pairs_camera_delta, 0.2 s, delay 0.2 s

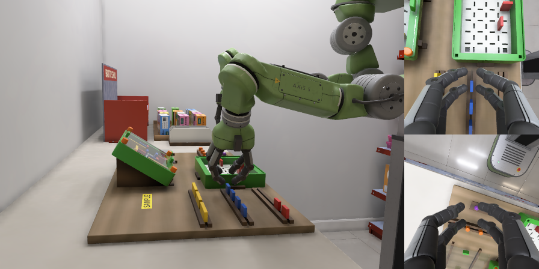R 96 -17 1234, -2 99 15, 48 14 -86, 23, tips 18 -20 147, 18 19 146, -18 19 147, -18 -19 147. L 60 96 796, -8 83 54, 99 0 15, 15, tips 18 16 147, 18 -15 147, -18 -15 147, -18 16 146. Base. Camera 277, 2 -99 -15

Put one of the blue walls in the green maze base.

R: position x=+0 y=+0 z=+0 grip=+1 thumb thumb_x=+0 thumb_y=+0 thumb_z=+0 index index_x=+0 index_y=+0 index_z=+0 middle middle_x=+0 middle_y=+1 middle_z=-1 ring ring_x=+0 ring_y=-1 ring_z=-1 | L: position x=+0 y=+2 z=+2 rotation rx=-0.1 ry=-0.1 rz=+0.0 grip=+1 thumb thumb_x=+0 thumb_y=+0 thumb_z=+0 index index_x=+0 index_y=+0 index_z=+0 middle middle_x=+0 middle_y=+1 middle_z=+0 ring ring_x=+0 ring_y=-1 ring_z=+0 | base forward=+0 left=+0 turn_left=+0.0
